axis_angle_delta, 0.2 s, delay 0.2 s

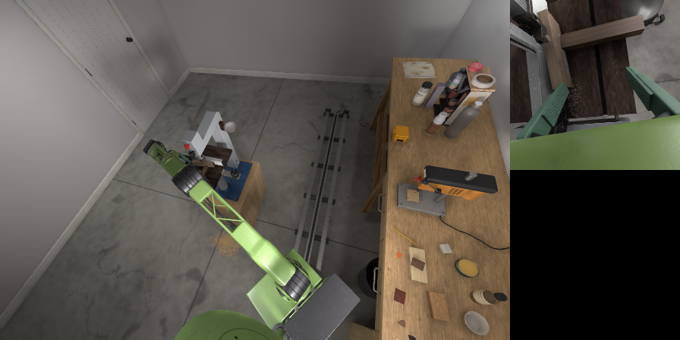R 998 59 1056, -45 -33 -83, -59 80 0, 103. Base. Camera -12 44 2181, 49 -23 -84, -63 -76 -16

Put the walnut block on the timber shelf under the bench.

position: 1.5 -1.1 -0.1; rotation: 0.12 -0.05 0.99 5.2
base: 0.0 0.0 0.0
